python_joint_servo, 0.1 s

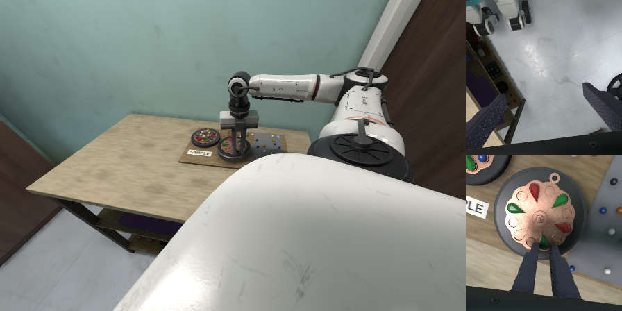R joints 82 98 -84 111 -90 88 71, 325 -500 65, 0 0 -100, -84 -54 0, 19. L joints -23 147 49 66 136 -115 23, 416 308 455, 0 0 -100, 0 100 0, 128. Torso joints 328. Base. Head -61 43. Camera 110 -72 482, 36 -64 -68, -87 -49 0
right.servo_j([1.426, 1.702, -1.470, 1.941, -1.571, 1.528, 1.246])
right.gripper.move(0.019)
left.servo_j([-0.403, 2.560, 0.854, 1.153, 2.376, -2.009, 0.401])
left.gripper.move(0.128)
torso.move(0.328)
base.move(0.000, 0.000, 0.000)
head.move(-1.063, 0.749)

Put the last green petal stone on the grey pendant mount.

right.servo_j([1.429, 1.700, -1.464, 1.940, -1.568, 1.535, 1.246])
right.gripper.move(0.029)
left.servo_j([-0.403, 2.561, 0.854, 1.152, 2.376, -2.010, 0.401])
